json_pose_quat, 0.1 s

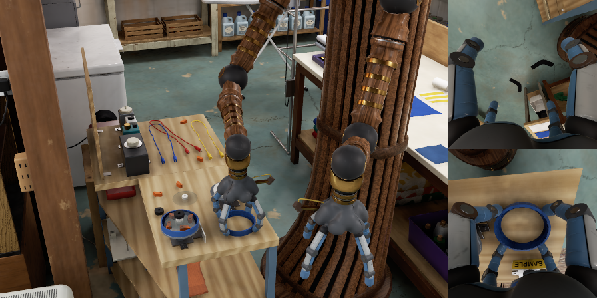R 581 104 20, -1 0 -100, 93 37 -1, 116, tips 0 -67 179, 68 0 179, 0 68 179, -68 0 179. L 586 542 178, 0 0 -100, 0 -100 0, 195, tips 0 110 179, 110 0 179, 0 -110 179, -110 0 179. Base. Camera 1429 1243 1089, -50 -72 -49, -82 58 -1
{"right": {"position": [0.581, 0.104, 0.020], "rotation": [0.001, -0.561, -0.828, 0.003], "gripper": 0.116, "thumb": [0.000, -0.067, 0.179], "index": [0.068, 0.000, 0.179], "middle": [0.000, 0.068, 0.179], "ring": [-0.068, 0.000, 0.179]}, "left": {"position": [0.586, 0.542, 0.178], "rotation": [0.001, 1.000, 0.000, -0.001], "gripper": 0.195, "thumb": [0.000, 0.110, 0.179], "index": [0.110, 0.000, 0.179], "middle": [0.000, -0.110, 0.179], "ring": [-0.110, 0.000, 0.179]}, "base": [0.000, 0.000, 0.000]}

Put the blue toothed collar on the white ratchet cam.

{"right": {"position": [0.581, 0.104, 0.030], "gripper": 0.101, "thumb": [0.000, -0.055, 0.177], "index": [0.049, 0.000, 0.176], "middle": [0.000, 0.049, 0.176], "ring": [-0.049, 0.000, 0.176]}}
